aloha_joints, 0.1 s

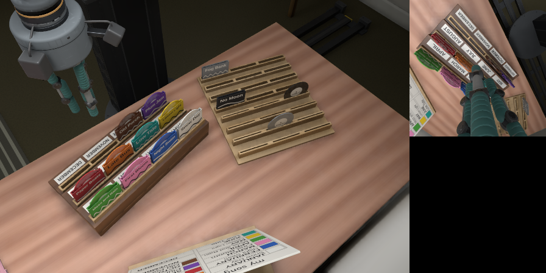R joints 17 32 33 97 -16 59 14, 461 -339 238, 0 1 -100, -98 -18 0, 26. Torso joints 858. Base. Camera 922 -416 764, -43 33 -84, 61 79 0
[0.301, 0.562, 0.579, 1.692, -0.271, 1.025, 0.247, 0.21, 0.858, 0.000, 0.000, 0.000]

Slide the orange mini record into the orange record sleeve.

done
